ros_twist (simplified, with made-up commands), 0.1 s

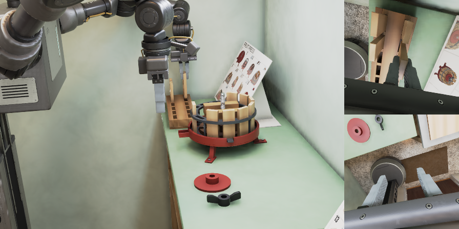R 430 -358 330, 0 0 -100, -8 -100 0, 60. L 581 537 149, 1 0 -100, 100 -4 1, 11. Base. Camera 385 -1407 676, 6 94 -34, 99 -9 -6

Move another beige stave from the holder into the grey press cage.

right_twist: {linear: {x: 0.000, y: 0.000, z: 0.000}, angular: {x: 0.00, y: 0.00, z: 0.00}}
right_gripper: {position: 0.060}
left_twist: {linear: {x: 0.000, y: -0.027, z: 0.218}, angular: {x: 0.00, y: 0.00, z: 0.00}}
left_gripper: {position: 0.000}
cmd_vel: {linear: {x: 0.000, y: 0.000}, angular: {z: 0.00}}
